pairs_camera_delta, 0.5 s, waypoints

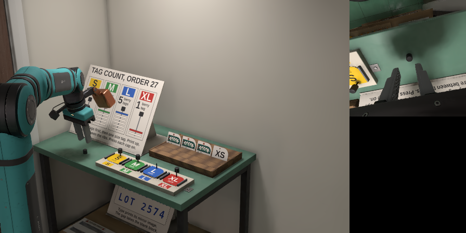R -315 74 1805, 14 86 49, -78 -21 59, 30. Camera 786, -2 -93 -37

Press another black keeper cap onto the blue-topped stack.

position x=-3 y=+15 z=+10 rotation rx=+0.1 ry=-0.1 rz=+0.3
